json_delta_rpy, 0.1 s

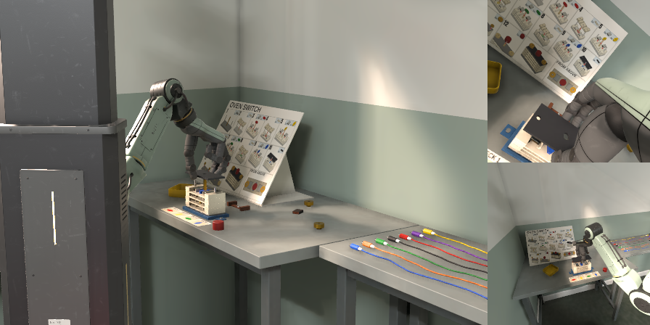R 452 -228 118, 0 0 -100, 59 -81 0, 49, tips 20 21 149, 31 88 150, 8 88 150, -13 52 67. Base. Camera -1643 -489 545, 98 7 -19, 7 -100 0

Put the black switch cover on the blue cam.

{"arm": {"position": {"x": 0.5, "y": 0.8, "z": -2.2}, "rotation": {"roll": -0.4, "pitch": -1.0, "yaw": 0.5}, "grip": 0.29}}
